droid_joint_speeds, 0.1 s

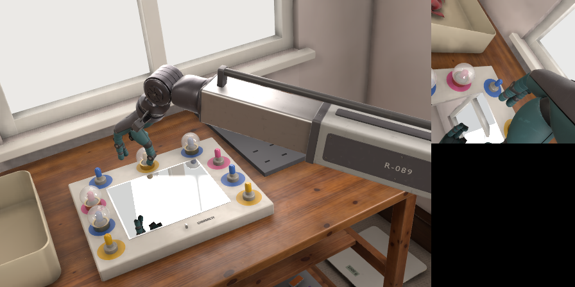R joints -13 98 204 -3 -62 4, 817 182 926, 0 -1 -100, 99 15 0, 64, tips 15 8 122, 24 87 123, 6 87 123, -8 31 78, -18 32 69. Torso joints 526. Base. Camera 13 777 1566, 57 -62 -54, -77 -63 -10

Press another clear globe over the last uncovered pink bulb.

[0.29, 0.00, -0.033, -0.02, -0.03, 0.01, 0.31, 0.000, 0.000, 0.000, 0.000, 0.000, 0.000, 0.000, 0.000, 0.000, 0.000, 0.000, 0.000, 0.000, 0.000, 0.000, 0.000, 0.000, 0.000, 0.00]
